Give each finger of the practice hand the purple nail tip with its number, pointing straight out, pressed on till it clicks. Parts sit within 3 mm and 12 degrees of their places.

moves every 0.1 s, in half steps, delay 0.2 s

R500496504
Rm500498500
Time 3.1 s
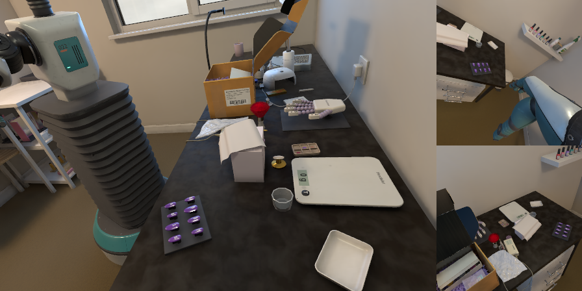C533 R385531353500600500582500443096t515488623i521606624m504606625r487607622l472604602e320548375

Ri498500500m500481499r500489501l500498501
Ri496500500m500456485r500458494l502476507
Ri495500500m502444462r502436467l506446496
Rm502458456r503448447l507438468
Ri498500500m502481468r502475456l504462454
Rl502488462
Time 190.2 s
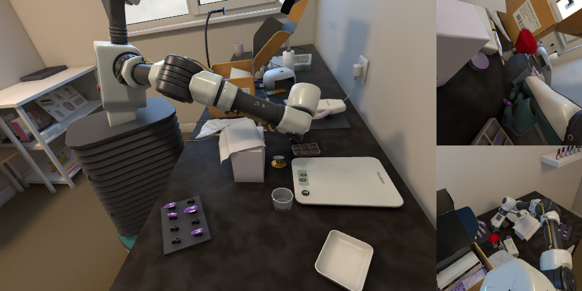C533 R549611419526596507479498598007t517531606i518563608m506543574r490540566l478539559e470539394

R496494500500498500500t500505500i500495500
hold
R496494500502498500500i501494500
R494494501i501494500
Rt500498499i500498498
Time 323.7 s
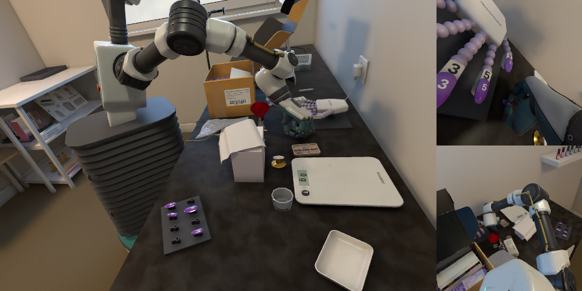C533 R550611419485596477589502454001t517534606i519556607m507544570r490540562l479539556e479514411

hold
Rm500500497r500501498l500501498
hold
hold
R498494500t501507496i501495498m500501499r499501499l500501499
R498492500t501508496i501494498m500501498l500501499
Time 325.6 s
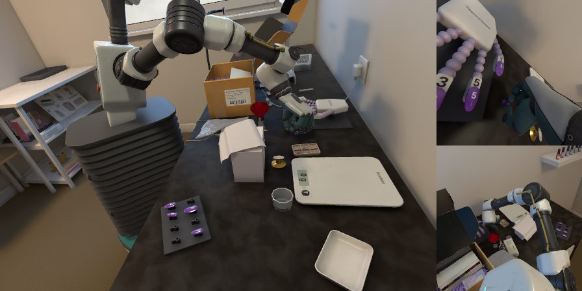C533 R550606418483597482581504441001t517534607i519556608m507545563r490542557l478542551e478512412

R481484494504578500500
R479486496504580498500
R480486498502580498500
R478486502500580500500
R478484504498582502500
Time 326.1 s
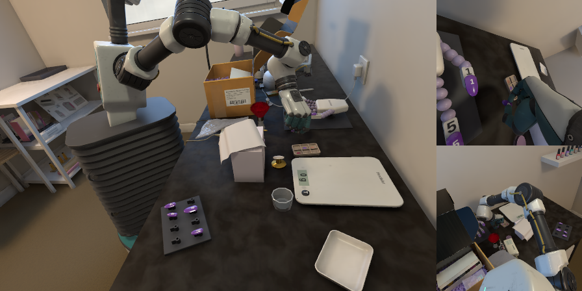C533 R546603417478598499536507407001t517534607i519556608m507545563r490543556l478542551e483511418

R476484505496582502500
R476486505496584502500
R476486505496582502500
R478488504496580502500
R481488506498580504500
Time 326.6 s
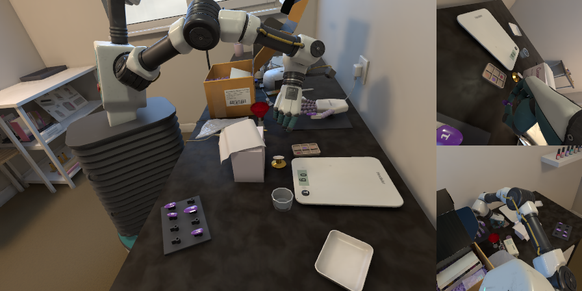C533 R541600419483598513459504409001t517534607i519556608m507545563r490543556l478542551e489517425

R481488508501578506500
R483488508501576506500
R487488507502574504500
R489488509502574504500
R495486511502574502500
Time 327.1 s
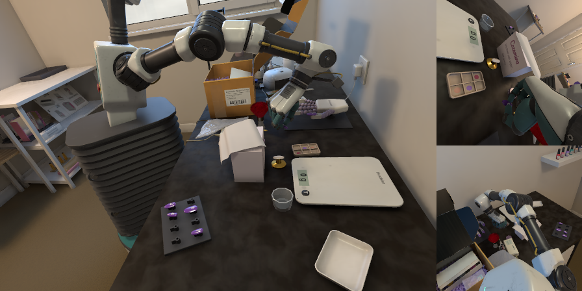C533 R537598421490597521410500456001t517534607i519556608m507545563r490543556l478542551e490524422

R499486510500574498500
R503484512498574496500
R504484516496574496500t502510494i501496499
R506484519496572498500
R508484521496570498500
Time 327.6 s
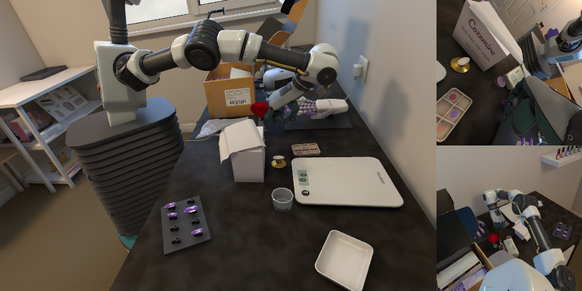C533 R539595423506597522402501520001t517534607i519556608m507545563r490543556l478542551e486526414

R513484525494570499500
R515482530490568501500
R520482536488564503500
R523482542489562505500
R525484544490560505500
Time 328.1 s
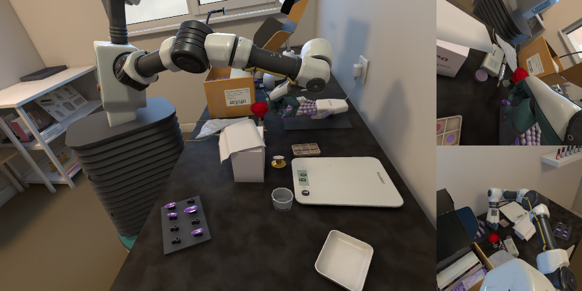C533 R543592429516598509431505572001t518535607i519557609m507545563r490543556l478542551e480524407

R523488546492554505500
R523492548494550505500i500494497
R520496550494544505500
R520496552494540505500
R518496554496538504500t501507496
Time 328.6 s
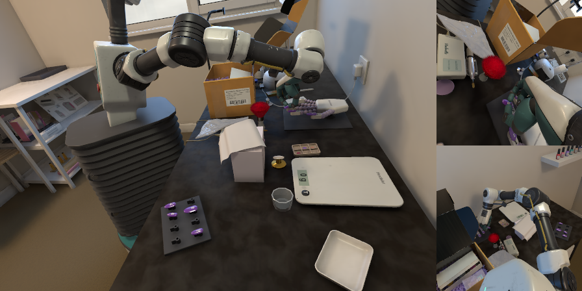C533 R550590440511599494471509595000t518535606i519557609m507545563r490543556l478542551e480519409

R518496552496534502500t501504497i501496498
R515498547498528502500m500500502r500499502l501499501
R512500539498522502500
R510502535496520502500m500500503r500499503l501499503
R507504531496516500500
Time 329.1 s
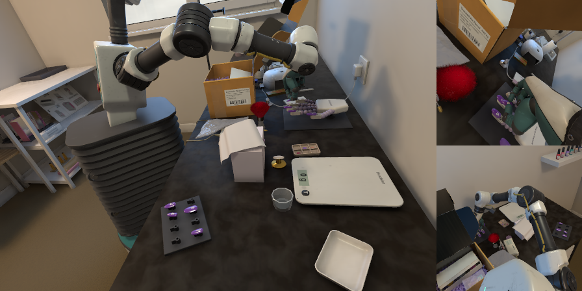C533 R555590452505599488500512599000t518536605i519557609m507544564r490542557l478541552e483516416

R505506530496514500500
R505510524496512500500
R504510520496508500500
R501506512498504500500
R497500506t500504498m500499501r500500501
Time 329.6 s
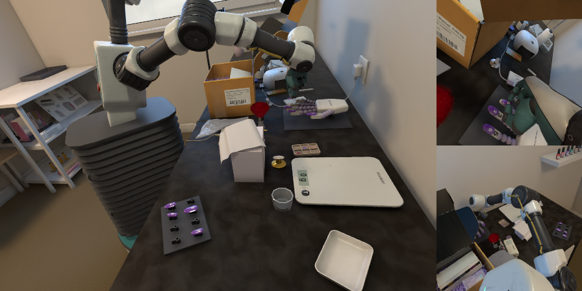C533 R557593459501599484513516598000t518535605i519557609m507545566r490542559l479541554e486514421

hold
hold
hold
hold
Rt501504499i501495497
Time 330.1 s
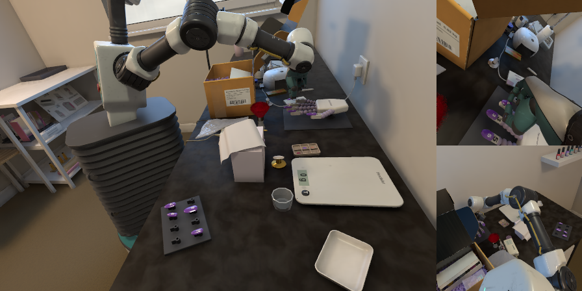C533 R557594460501599483513516598000t518536605i519557609m507544567r490542560l479541554e486514422

hold
hold
R498500498508504503500
R498504496519508508500
R498508496523510510500
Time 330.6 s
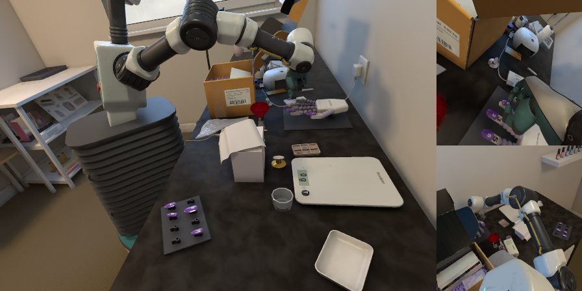C533 R557594460500599485514515598000t518535606i519557609m507544567r490542560l479541554e486514421

R498506496523512510500
R498504498519510506500
R496500498513506505500
R496500500506502503500
R496498500504502502500
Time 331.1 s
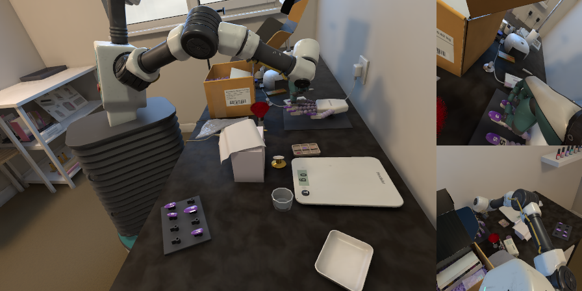C533 R557596460493600502521500598000t518535606i519557609m507544567r490542560l479541554e486519418

hold
hold
hold
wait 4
R496496502494498503500
R496498502490496505500
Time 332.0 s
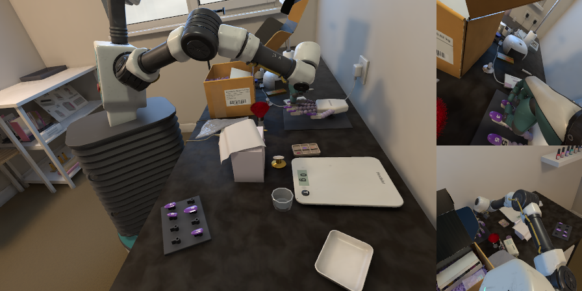C533 R557597460492600505522497597000t518535606i519557609m507544567r490542560l479541554e486520418

R496502502t500503499r500500499
R496506500
R496502500500500502500m500501499
hold
Rl500500499
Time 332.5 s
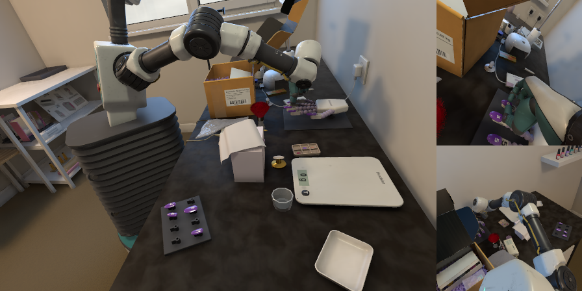C533 R557598460490599500521502598000t518535607i519556608m507544567r490542560l479541554e488520420

hold
hold
R498500500
R498502500
R496504500
R496504498t500505498i500497499
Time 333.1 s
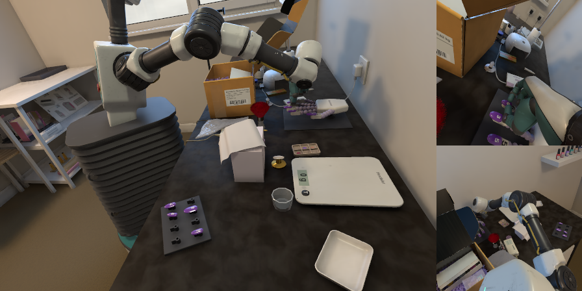C533 R557598460489599500521502598001t518534607i519556608m507544566r490542559l479541553e488520421

R496504498
hold
hold
R498502500498500500500t501506497
R498504502494500501500i500498501
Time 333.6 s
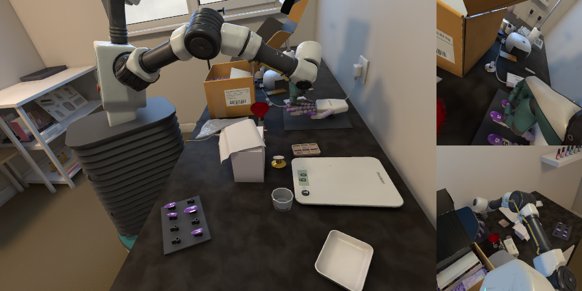C533 R557598460489599500521502598001t517534607i519555606m507544566r490542559l479541553e488520421

R498504502492500501500i500499501
R498504502492500501500l500500501
R498504502492500501500
R498504502494500501500
hold
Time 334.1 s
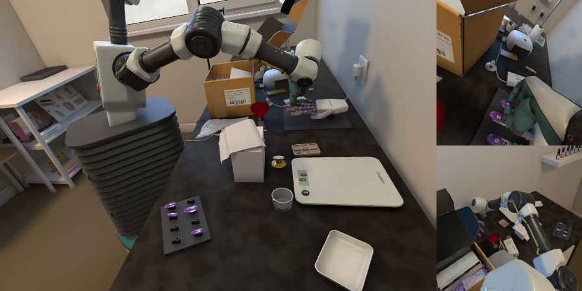C533 R557598460488599496521507598001t518533607i519554606m507544566r490542559l478541554e489519423

hold
hold
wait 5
R498502502
hold
R498500502
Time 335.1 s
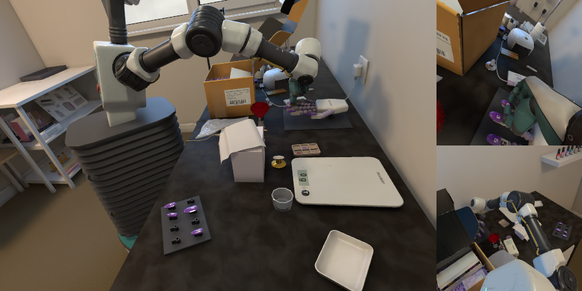C533 R557598460488599494520508598001t518533607i519554606m507544566r490542559l478541554e489519423

hold
hold
Rt500508495r499500499l500500499
Ri500499501m500500498r499501498l500500498
hold
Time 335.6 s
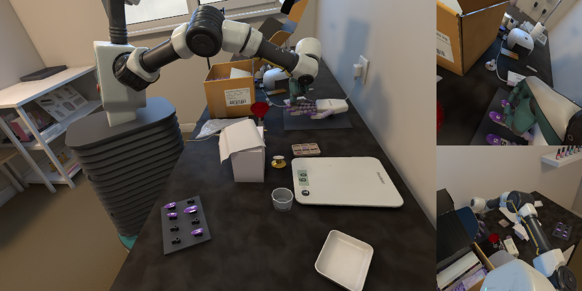C533 R557598460488599494520509598001t519533607i519555607m507544566r490542559l478541554e489519424

hold
Rm500500498r500501498l500501498
R496500502t499507496
Rr500500499l501501499
Rt500506496m500500501l501500501
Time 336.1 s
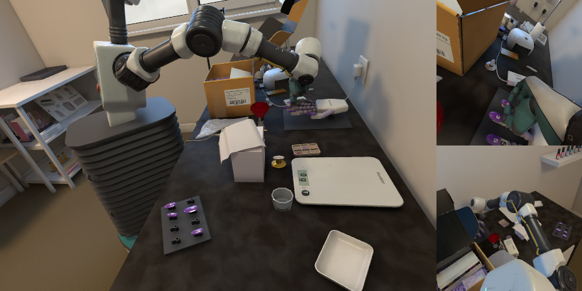C533 R557598460488599494520509598001t518534607i519555607m507545563r490543556l478542551e489519423

R498500502i500499500r500499501
Rt500506497
Rm500500501r500500501
Rr500500501l500499501
hold
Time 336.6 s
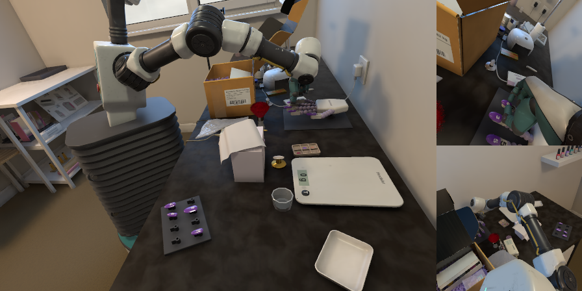C533 R557598460488599494520509598002t518534607i519556608m507545564r490542557l478542552e489519423

Rt500505497m500500501
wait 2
R496502502r500500501
hold
R496504502
hold
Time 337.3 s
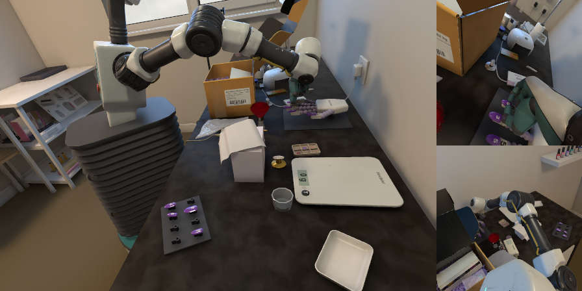C533 R557598460488599494520509598002t518534606i519556608m507544565r490542558l478541553e489519423

hold
hold
hold
R498506502
hold
R496508502
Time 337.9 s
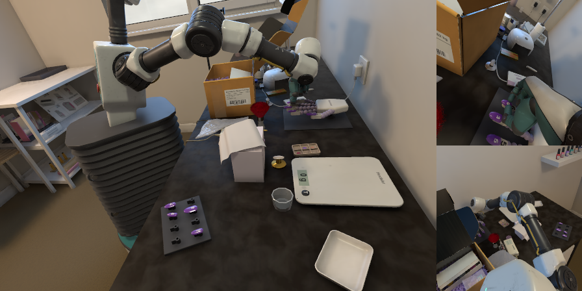C533 R557598460488599494521508598002t518534606i519556607m507544565r490542559l478541553e489519423

hold
hold
hold
hold
R496504502494500501500
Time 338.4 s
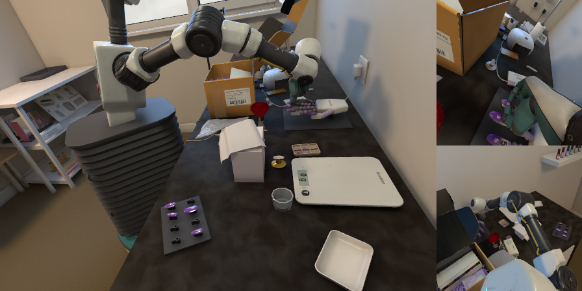C533 R557598460488599494521508598001t518534606i519555607m507544565r490542559l478541553e489519423

R496504504492500503500
R498502504490500503500
R498500504490500503500
R499498506490500501500
R496498504492500501500
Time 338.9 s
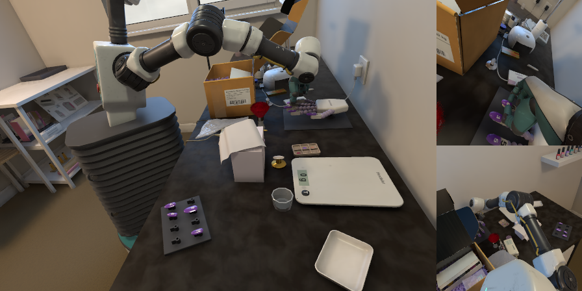C533 R557598460487599490520512597001t518534606i519555607m507544565r490542559l478541553e490519425

R496498504494500501500
hold
hold
hold
hold
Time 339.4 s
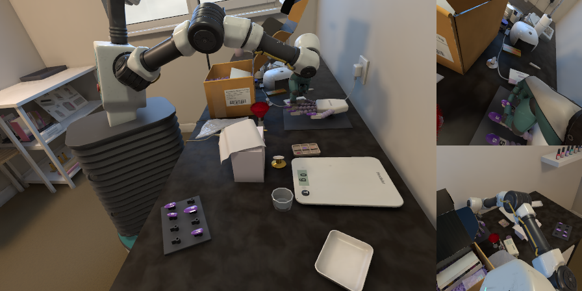C533 R557598460486598484520518596002t518534607i519556608m507544565r490542559l478541553e490518427

R496502502t499507496i500496499
Rt500508496m500500499r500500498l501501499
Rm500500498r500501498
R496504502i501496498r500501498
Rl500500499
R496506500
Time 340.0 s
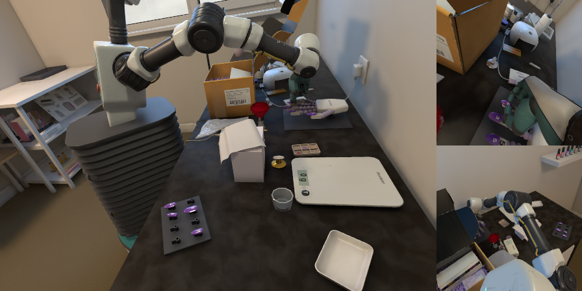C533 R557598460486598484520518596002t518534607i519556608m507544565r490542558l479541552e490518427

hold
hold
hold
Rt499507496i500499501
hold
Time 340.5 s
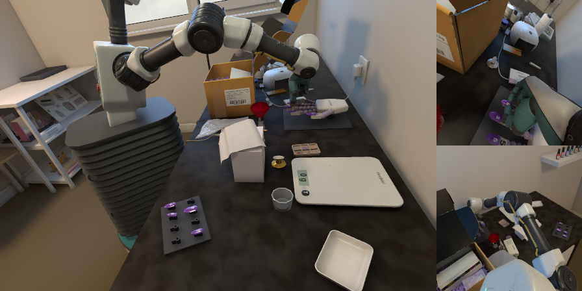C533 R557598460486598484520518596001t518534607i519555606m507544564r490543557l478541551e490518427

Rt499506497m500500502r500499502l501500502
hold
hold
R498502502
Rm500500501
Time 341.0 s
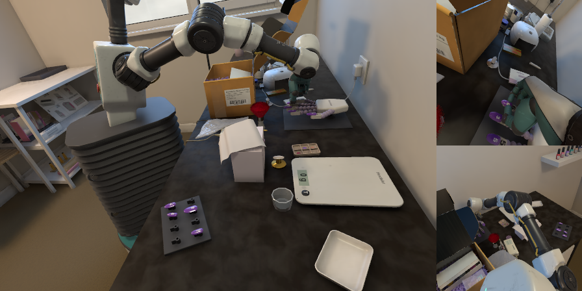C533 R557598460486598484520518596001t518534607i519555607m507544565r490542559l479541553e490518427

R498500504
Rm500500499r500500499
Rm500500499
R498498504t500505497
Rm500500501
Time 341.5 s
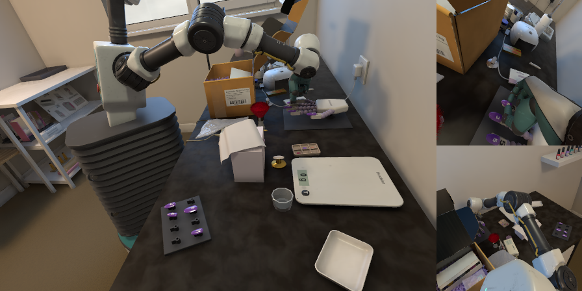C533 R557598460486598484520518596001t518534607i519555607m507544565r490542558l479541553e490518427

hold
R496500502i500499500r500500501
Rl500499501
hold
hold
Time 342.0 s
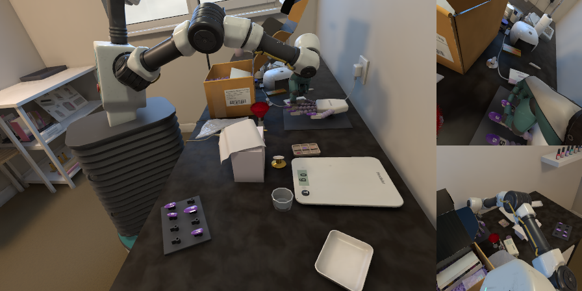C533 R557598460486598484520518596002t518534607i519556608m507544566r490542559l479541553e490518427

Rt499507496i500497499
Rt500508496i501496499m500500499r500500498l500501499
Rm500500498r500501498l500501498
R498502504r500501498
Rm500501498r499501498l500501498
R496504504
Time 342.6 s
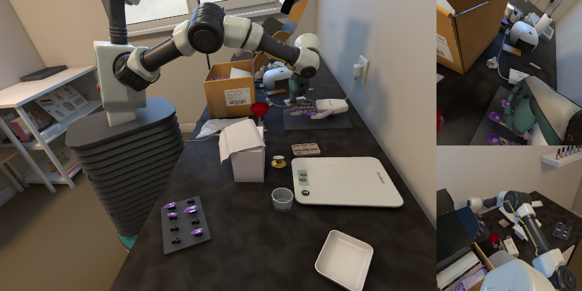C533 R557598460486598484520518596001t518534607i519555608m507544565r490542558l478541552e490518427

hold
hold
hold
hold
hold
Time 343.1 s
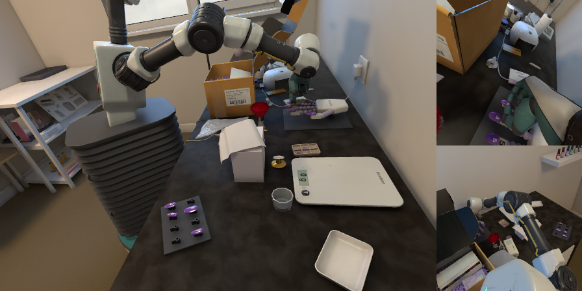C533 R557598460486598484520518596002t518533607i520555608m507545563r489543556l478542551e490518427

Rt500510495m500500499
R496506504498500500500i500496499
R496506504496500500500
Rt500510494
R498506504496500502500
R498508504
hold
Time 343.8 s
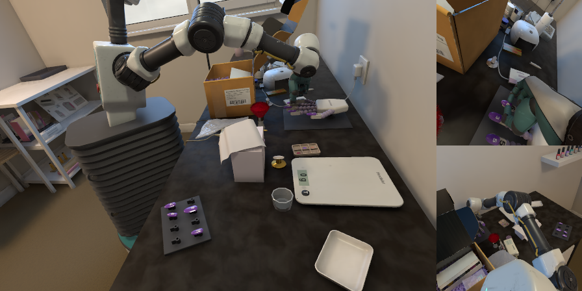C533 R557598460486598483520520596002t518533607i519554607m507545562r489543556l478542551e491518428

R496508504498500500500
hold
hold
R498506504i500498500
R498504504t499507496i499500501m500500501
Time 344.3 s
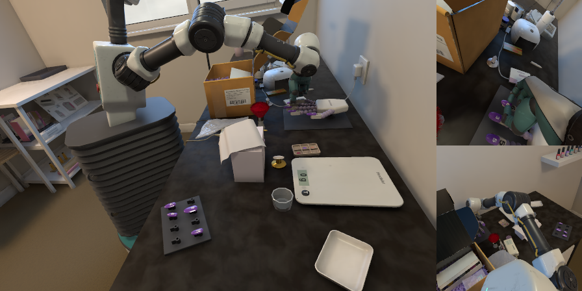C533 R557598460485597481520521596002t519533607i519554607m507545562r489543556l478542551e491518429

Rm500499502r500499501l501499501
R496502504m500499503r500499502l501499502
hold
Ri500499500m500500502r500500502
hold
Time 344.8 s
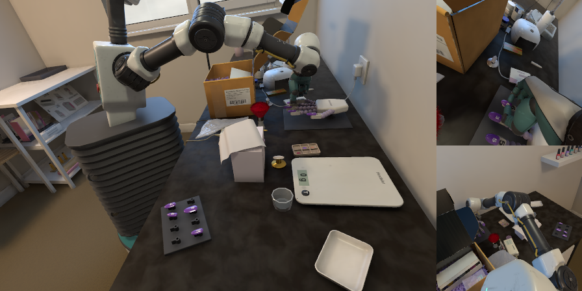C533 R557598460485597481520521596002t518533607i519555607m507544564r490542557l478541552e491518429

hold
R498502504
R498500504r500500499
Rm500500499
Rt499506496
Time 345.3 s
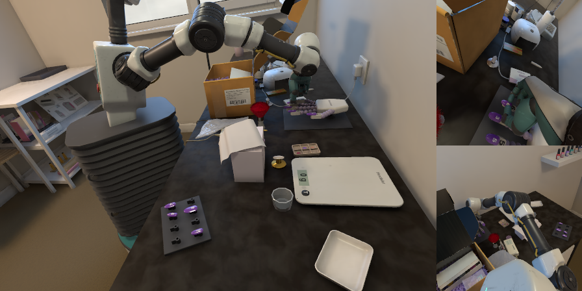C533 R557598460485597481520522596002t518533607i519555607m507544566r490542559l478541553e491518429

Rt499506497
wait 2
R498500504m500500501
hold
Rr500500501
Ri500499500
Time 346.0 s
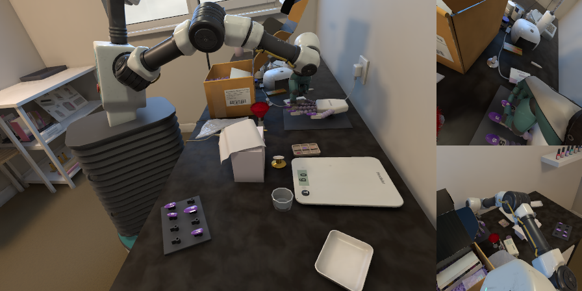C533 R557598460485597481520522596002t518533607i519555607m507544565r490542558l478541553e491517428

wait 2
Rt499505497l500500501
Rm500500501
hold
R498500504
Rr500500501
Rm499500501l501499501
hold
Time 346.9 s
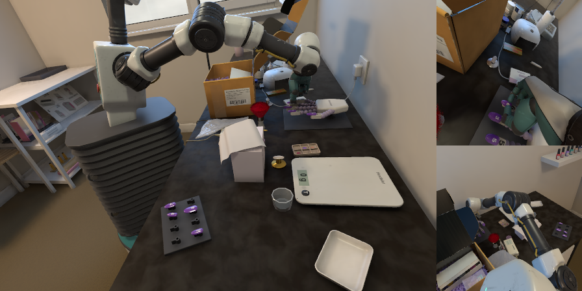C533 R557598460485597481520522596002t518533607i519555608m507544567r490542559l478541554e491517429

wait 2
Rt499504498r500499500
R498498504m500500501
Rr500499501
Rl500500501
Rm500500501
Ri500499500
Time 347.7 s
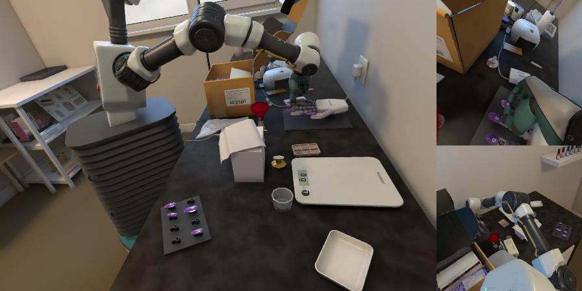C533 R557598460485597481520522596002t518533607i519555608m506544568r490541561l479540555e491517429

Rm500500501
hold
hold
R498498504t499503498i500500499m500500501r500500501
Rl501500501
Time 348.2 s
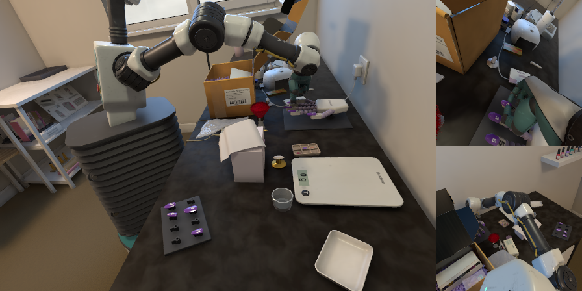C533 R557598460485597481520522596002t518533607i519555608m506544569r490541561l478540556e491517429

R499498506m500500502
Ri500499500r500500501
hold
hold
Rt499503499
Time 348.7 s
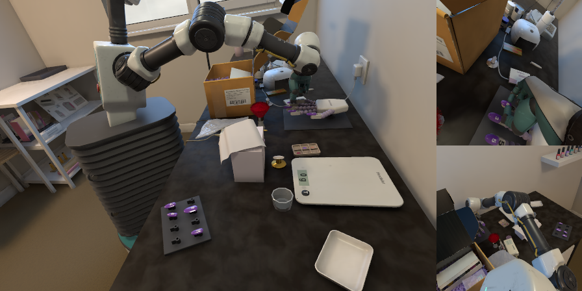C533 R557598461485597481520522596002t518533607i519556608m506544570r490541563l479540557e491517429

Rl500500501
hold
R498500504m500500501
hold
hold
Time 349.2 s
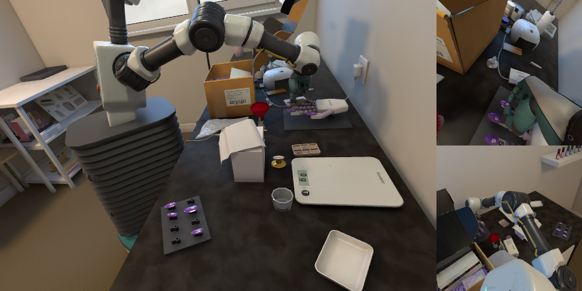C533 R557598461485597481520522596002t518532608i519555608m506544571r490541563l479540557e491517429

hold
Rr500500501
R498498504
hold
hold
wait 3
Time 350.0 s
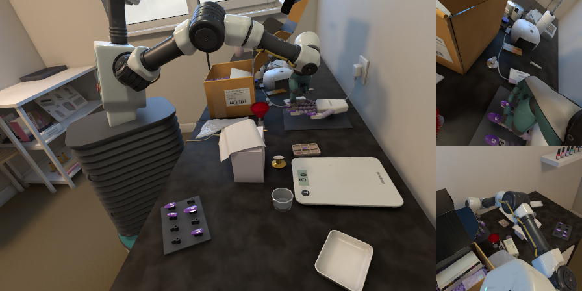C533 R557598461485597481520522596002t518532608i519555608m506543572r490541564l479540558e491517429

Rm500500501
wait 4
R498498502m500500499
hold
Rr500500499
R498498500
hold
hold
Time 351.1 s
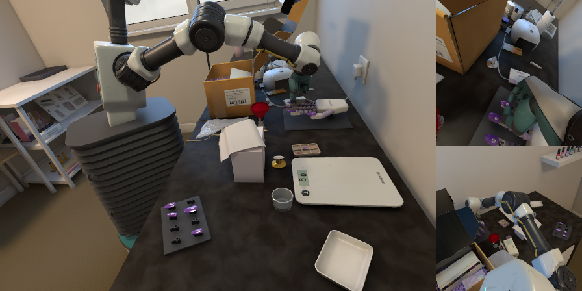C533 R557598461485597481520522596002t518532608i519555608m506543571r490541563l479540558e491517429

hold
hold
hold
R496500502
hold
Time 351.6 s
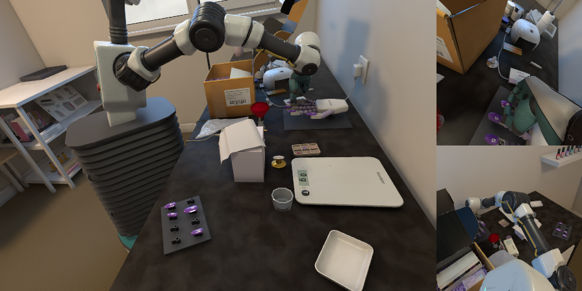C533 R557598461485597481520522596002t518533608i519555608m506543571r490541563l479540558e491517429

R498500500
R498500500
hold
R496500500
hold
